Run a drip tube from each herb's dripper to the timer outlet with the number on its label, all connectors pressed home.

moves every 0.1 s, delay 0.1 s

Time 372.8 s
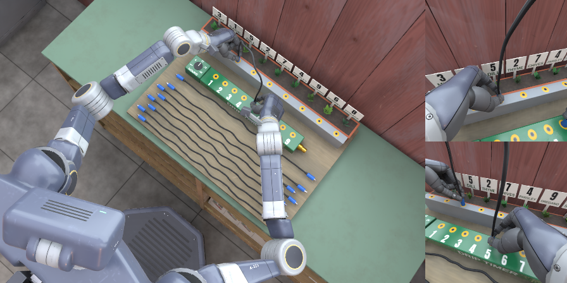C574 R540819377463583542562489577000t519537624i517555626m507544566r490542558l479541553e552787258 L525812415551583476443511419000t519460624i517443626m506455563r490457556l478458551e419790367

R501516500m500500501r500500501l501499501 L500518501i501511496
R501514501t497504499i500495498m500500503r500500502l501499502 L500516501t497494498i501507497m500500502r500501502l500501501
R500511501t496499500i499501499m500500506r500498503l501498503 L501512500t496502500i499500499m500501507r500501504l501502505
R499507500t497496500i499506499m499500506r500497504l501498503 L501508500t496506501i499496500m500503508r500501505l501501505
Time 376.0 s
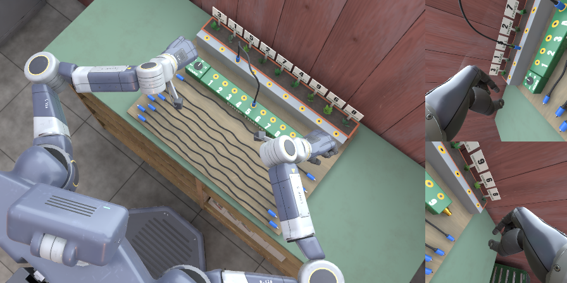C574 R581791324544583467562498578005t515533624i516561625m506544574r491540566l479539559e564745244 L481792403478582553414509450007t515469625i515437626m506457574r490460566l479461560e393764375

R499549496489500488500e497516524 L497547491512504510500e507514498
R499548497490500488500e495520525 L497545492511503510500e510514498
R499545497492501490500e494522524 L498542493509503509500e510514498
R499541498493501493500e494522521 L499540495507503507500e509515497
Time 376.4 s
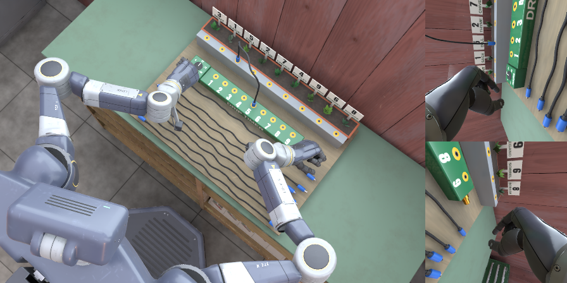C574 R581812322558567454562499578005t515533624i516561625m506544574r491540566l479539559e562752253 L480812400469567568410503456007t515469625i515437626m506457574r490460566l479461560e396771374

R499535499495500495500e494520516 L499534497505502504500e507513497
R499528499497500496500e494517513 L499528499503501503500
R499519499 L499519499502501502500
R499512499499500499500 L499511499
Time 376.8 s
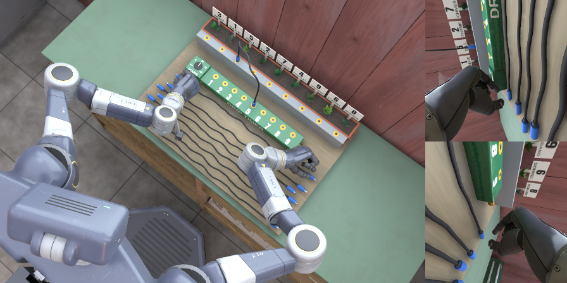C574 R581826322562559449563500578005t515533624i516561625m506544574r491540566l479539559e560761261 L480826400467560573409500459007t515469625i515437626m506457574r490460566l479461560e399777373

L499505499501500500500
hold
R500499499
L500499499
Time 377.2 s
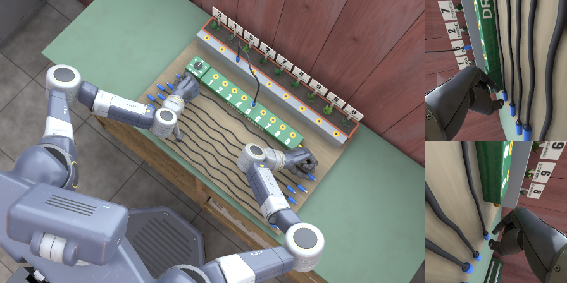C574 R581828322563558449563500578005t515533624i516561625m506544574r491540566l479539559e559763262 L480829399467559574409500459007t515469625i515437626m506457574r490460566l479461560e399778373

Lt500501500
L501502501500502500500
L502505502500503500500
L502508501500503500500
L501509499500503500500
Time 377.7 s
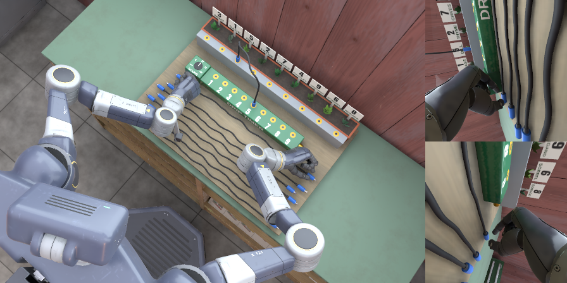C574 R581828322563559449563500578005t515533624i516561625m506544574r491540566l479539559e559763262 L480830400469559575408500462008t515470625i515437626m506457574r490460566l479461560e399778373

L498506497
L495503495
L493502492
L492501491i500500499
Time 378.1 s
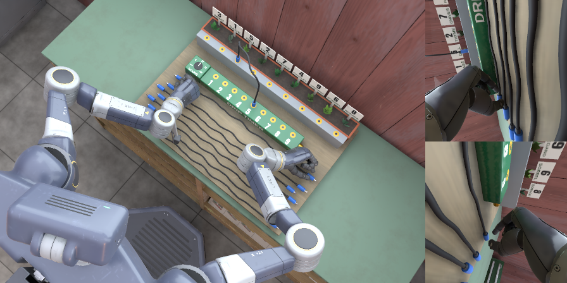C574 R582828322563559449563500578005t515533624i516561625m506544574r491540566l479539559e559763262 L480833399471559576407500464009t515470625i515436626m506457574r490460566l479461560e398780372

L493499492
L495497494500499500500t501498500i501504499
L497494498500494500500t501494499i501508499m500500499r500500499l500500499
L499493501500489500500t501491498i501510498m500500497r500500497l500500497
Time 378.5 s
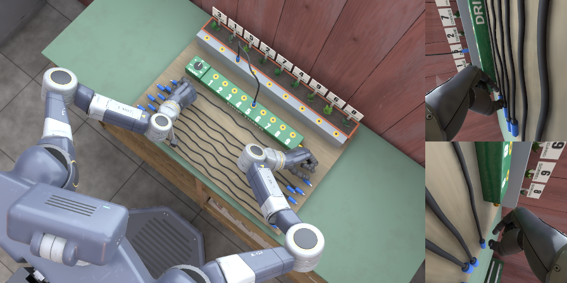C574 R581828322563559449563500578005t515533624i516561625m506544574r491540566l479539559e559763262 L477832396469559575407500462007t515469625i515437625m506457574r490460566l479461560e396780371

L501494503500486500500t500499500i500500501m499500500r499500500l500499500e522505501
L501496503500484500500m500500501r500500501l500500501
L501496503500483500500i499495501m500500502
L500497503500483500500
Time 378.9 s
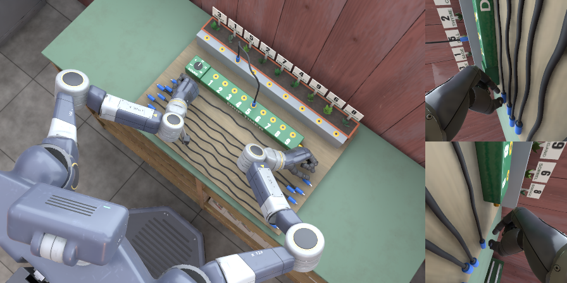C574 R582829322563559449563500578005t515533624i516561625m506544574r491540566l479539559e559763262 L477830397454559566418500443003t515466624i516440626m506457574r490460566l479461559e404783371

L500497504500483500500t500501500
L500497504500483500500
L500497503501487500500
L499498501501491500500
